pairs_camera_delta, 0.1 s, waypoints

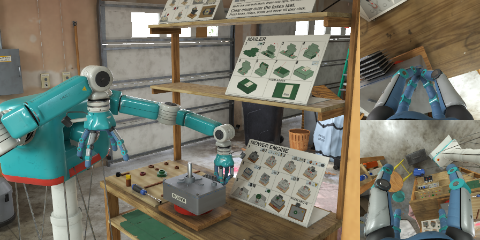R -216 97 1024, 3 98 22, 32 -21 92, 126, tips 0 -73 123, 72 0 123, 0 72 123, -72 0 123. L 187 263 1564, 2 98 21, 89 8 -45, 0, tips 0 5 122, 7 0 123, 0 -7 123, -7 0 123. Base. Camera 751, -2 -98 -21

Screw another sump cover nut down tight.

R: position x=+2 y=+0 z=+0 rotation rx=-0.2 ry=-0.1 rz=+0.5 index index_x=+0 index_y=+0 index_z=+0 ring ring_x=+0 ring_y=+0 ring_z=+0 | L: position x=+1 y=+7 z=+2 rotation rx=+0.0 ry=+5.3 rz=+1.1 thumb thumb_x=+0 thumb_y=-10 thumb_z=-6 index index_x=-16 index_y=+0 index_z=-10 middle middle_x=+0 middle_y=+15 middle_z=-9 ring ring_x=+16 ring_y=+0 ring_z=-10 | base forward=+0 left=+0 turn_left=+0.0
